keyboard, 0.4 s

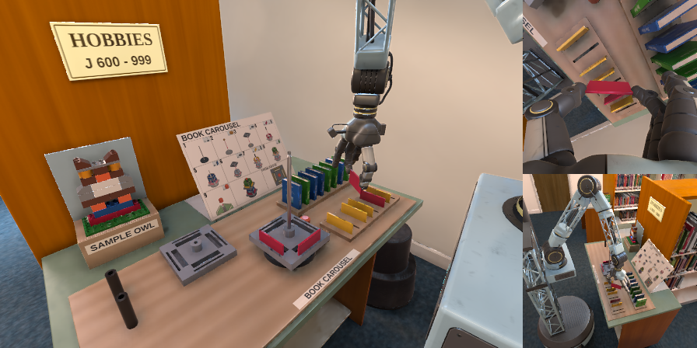R 274 354 708, -2 100 -1, -9 0 100, 78, tips 0 -53 176, 30 95 176, 0 48 178, -30 103 173. Camera 499, -2 43 90, 100 5 0

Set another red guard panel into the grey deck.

> a80 r5 s29 e17 l1 x15
